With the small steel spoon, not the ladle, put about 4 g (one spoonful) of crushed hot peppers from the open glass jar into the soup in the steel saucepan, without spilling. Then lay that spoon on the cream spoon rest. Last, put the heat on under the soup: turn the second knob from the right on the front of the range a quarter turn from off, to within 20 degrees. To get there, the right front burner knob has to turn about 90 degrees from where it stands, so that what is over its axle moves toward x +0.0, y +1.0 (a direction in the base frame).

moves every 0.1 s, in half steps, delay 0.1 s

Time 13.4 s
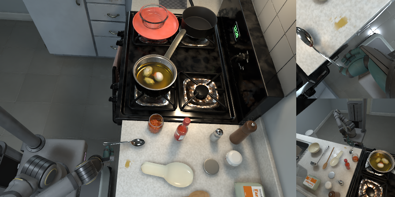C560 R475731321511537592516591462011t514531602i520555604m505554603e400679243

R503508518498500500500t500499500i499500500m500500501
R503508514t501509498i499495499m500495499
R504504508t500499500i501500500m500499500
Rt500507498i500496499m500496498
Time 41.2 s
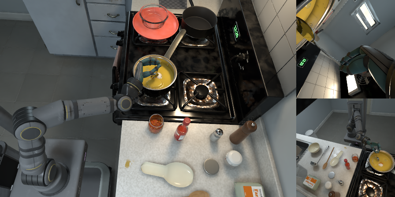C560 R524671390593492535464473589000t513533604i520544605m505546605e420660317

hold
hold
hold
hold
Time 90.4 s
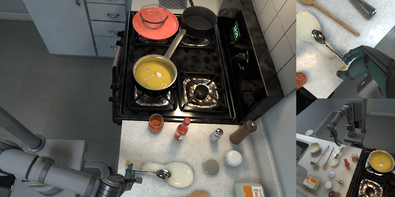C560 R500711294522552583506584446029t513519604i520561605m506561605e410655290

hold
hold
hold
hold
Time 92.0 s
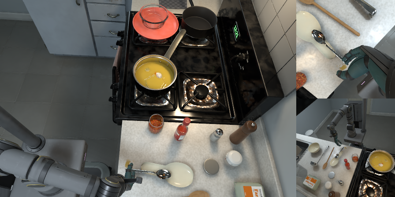C560 R500711294522552583506584446029t513519604i520561605m506561605e410655290

hold
hold
hold
hold
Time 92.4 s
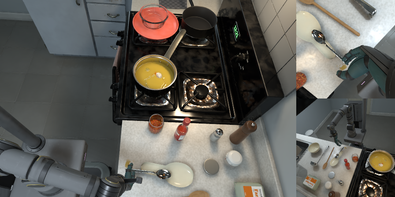C560 R500711294522552583506584446029t513519604i520561605m506561605e410655290

hold
hold
hold
hold
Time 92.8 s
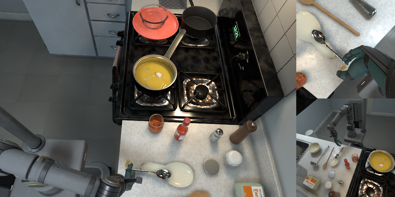C560 R500711294522552583506584446029t513519604i520561605m506561605e410655290

hold
hold
hold
hold
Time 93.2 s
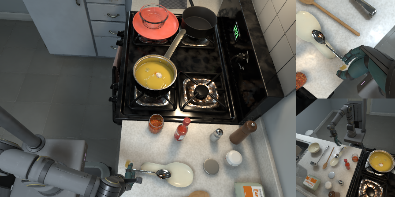C560 R500711294522552583506584446029t513519604i520561605m506561605e410655290

hold
hold
hold
hold
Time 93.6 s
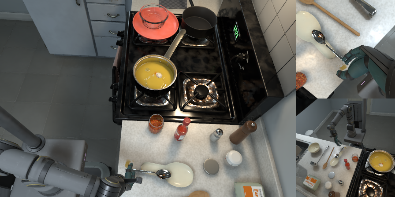C560 R500711294522552583506584446029t513519604i520561605m506561605e410655290

hold
hold
hold
hold
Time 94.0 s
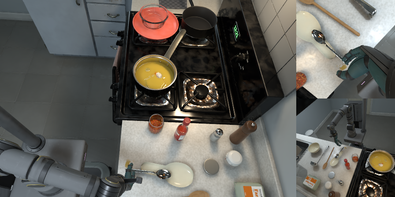C560 R500711294522552583506584446029t513519604i520561605m506561605e410655290

hold
hold
hold
hold
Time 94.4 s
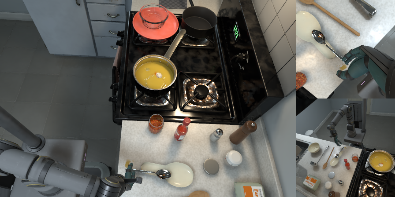C560 R500711294522552583506584446029t513519604i520561605m506561605e410655290

hold
hold
hold
hold
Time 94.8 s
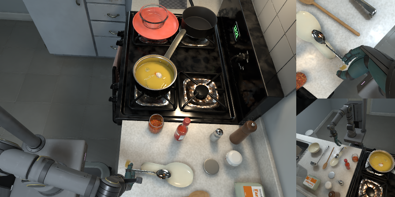C560 R500711294522552583506584446029t513519604i520561605m506561605e410655290

hold
hold
hold
hold
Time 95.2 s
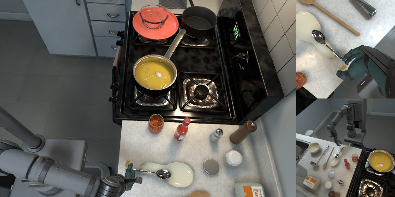C560 R500711294522552583506584446029t513519604i520561605m506561605e410655290

hold
hold
hold
hold
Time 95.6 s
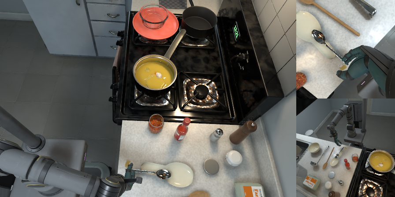C560 R500711294522552583506584446029t513519604i520561605m506561605e410655290

hold
hold
hold
hold
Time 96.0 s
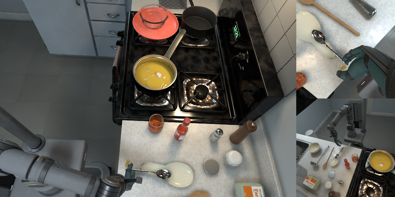C560 R500711294522552583506584446029t513519604i520561605m506561605e410655290

hold
hold
hold
hold
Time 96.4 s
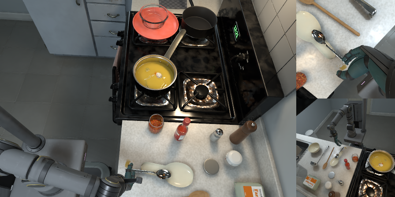C560 R500711294522552583506584446029t513519604i520561605m506561605e410655290

hold
hold
hold
hold
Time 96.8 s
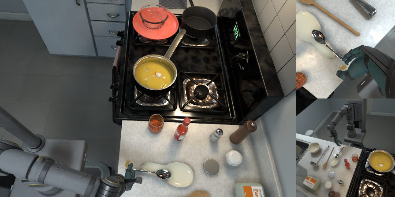C560 R500711294522552583506584446029t513519604i520561605m506561605e410655290

hold
hold
hold
hold
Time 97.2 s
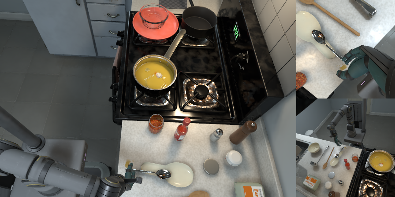C560 R500711294522552583506584446029t513519604i520561605m506561605e410655290

hold
hold
hold
hold
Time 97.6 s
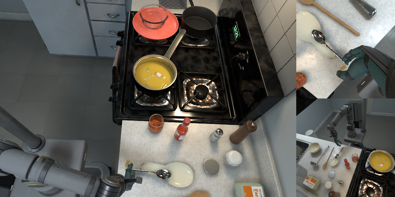C560 R500711294522552583506584446029t513519604i520561605m506561605e410655290

hold
hold
hold
hold
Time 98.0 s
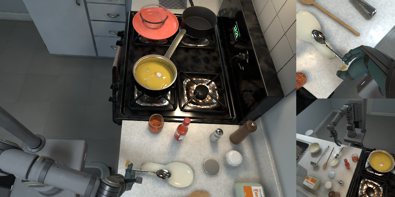C560 R500711294522552583506584446029t513519604i520561605m506561605e410655290

hold
hold
hold
hold
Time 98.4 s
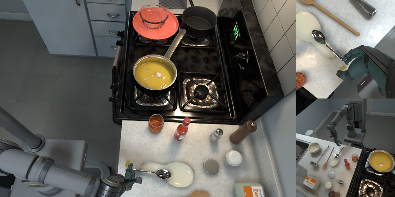C560 R500711294522552583506584446029t513519604i520561605m506561605e410655290

hold
hold
hold
hold
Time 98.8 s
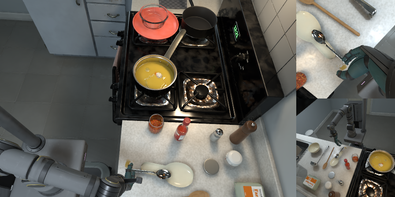C560 R500711294522552583506584446029t513519604i520561605m506561605e410655290

hold
hold
hold
hold
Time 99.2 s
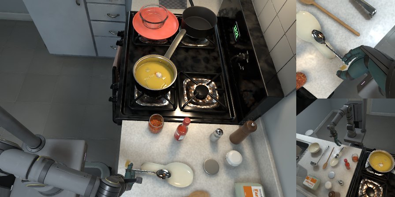C560 R500711294522552583506584446029t513519604i520561605m506561605e410655290

hold
hold
hold
hold
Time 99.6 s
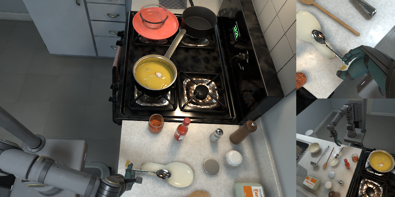C560 R500711294522552583506584446029t513519604i520561605m506561605e410655290

hold
hold
hold
hold
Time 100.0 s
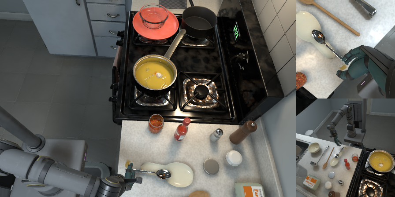C560 R500711294522552583506584446029t513519604i520561605m506561605e410655290

hold
hold
hold
R504502500492502496500m500498499
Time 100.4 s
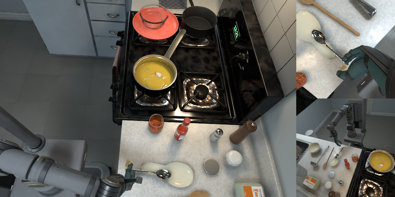C560 R500711294522552583506584446029t513519604i520561605m506561605e410655290

R508502502482504491500t501506500i500497500m500496499
R512502504470508487500t500501500i500499500m500498499
R514500505463508483500t501510498i500495499m500495499
R516502505459510480500t500499500i500499500m500500501
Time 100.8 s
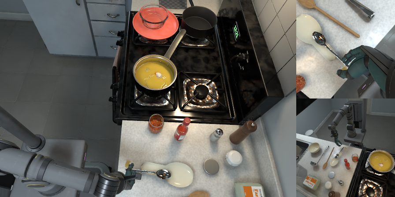C560 R501712294526557578508579439025t513521604i520559605m506558605e408655290

R516502505459510478500t500505500i500498500m500498500
R518504505459510480500t499497502i500500501m500501501
R518502505459508480500t500503500i500498500m500498500
R518504505457508480500t500498500i500499500m500500501
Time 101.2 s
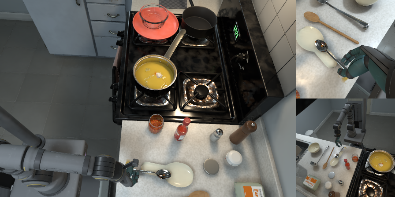C560 R504713294538571560512560421020t513524604i520557605m506556605e403655291

R516504505457510478500t499500500
R516506505457510478500t500499500m500499500
R516506505459510480500i500498500
R518506505459510480500t500504499m500497499
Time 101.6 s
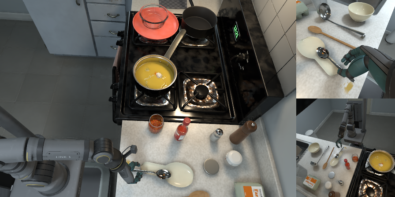C560 R507714294550578538513536408020t513523604i520556605m506556606e401655294

R518506505459510480500t500501500m500498500
R518506505459510478500t500504499m500498499
R518506505459510480500t501511497i500495499m500494498
R518508505459508480500t500501500i500499500m500499500
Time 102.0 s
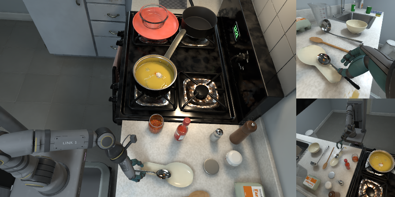C560 R510715295560578515511510401016t513526604i520554605m506553605e404655296

R520510505461508480500t501506499i500496499m500496499
R526518503469506483500t499495502i500501501m500502501
R532526501478504487500t500501500i500498500m500499500
R536534497488502494500t499495501i500501500m500502501
